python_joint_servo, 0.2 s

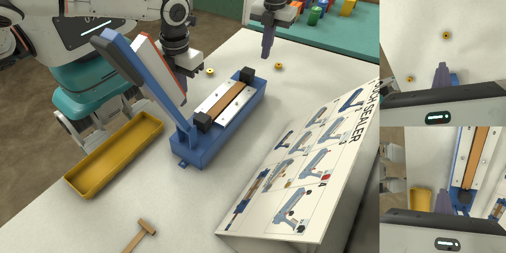R joints 126 -1 -118 84 -48 71 -26, 425 41 922, -1 -1 -100, 100 7 -1, 0. L joints 119 62 -118 88 103 -89 -62, 480 411 905, 1 1 -100, 100 8 1, 0. Torso joints 268. Camera 804 -300 1385, -48 46 -75, 74 67 -6
right.servo_j([2.199, -0.015, -2.063, 1.469, -0.845, 1.243, -0.451])
right.gripper.move(0.000)
left.servo_j([2.084, 1.083, -2.056, 1.544, 1.789, -1.554, -1.086])
left.gripper.move(0.000)
torso.move(0.268)

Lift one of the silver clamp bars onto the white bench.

right.servo_j([2.139, -0.045, -2.087, 1.332, -0.857, 1.271, -0.535])
left.servo_j([2.117, 1.040, -2.030, 1.641, 1.833, -1.578, -0.949])
torso.move(0.270)
